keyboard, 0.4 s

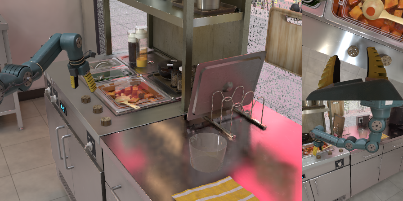R -300 688 1612, 11 97 21, 89 0 -46, 74. Base. Camera 753, 0 42 91, 100 1 0

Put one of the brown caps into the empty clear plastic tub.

> d1 f32 w2 x9
